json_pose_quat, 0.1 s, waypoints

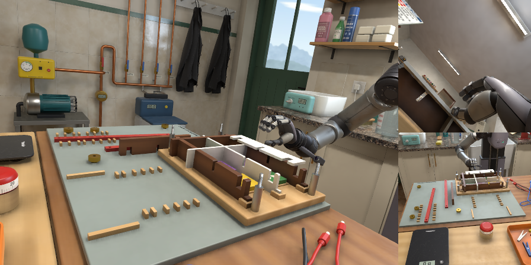R 448 -274 99, 97 2 -26, 26 0 97, 24, tips 13 21 104, 17 58 105, 4 58 106, -10 58 102. Base. Camera 979 177 261, -55 -80 -25, -83 54 12
{"arm": {"position": [0.448, -0.274, 0.099], "rotation": [0.426, 0.557, 0.564, 0.437], "gripper": 0.024, "thumb": [0.013, 0.021, 0.104], "index": [0.017, 0.058, 0.105], "middle": [0.004, 0.058, 0.106], "ring": [-0.010, 0.058, 0.102]}, "base": [0.000, 0.000, 0.000]}

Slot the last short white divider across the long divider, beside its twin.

{"arm": {"position": [0.447, -0.274, 0.084], "rotation": [0.474, 0.511, 0.526, 0.486], "thumb": [0.013, 0.021, 0.105], "index": [0.017, 0.058, 0.106]}, "base": [-0.001, 0.001, 0.000]}
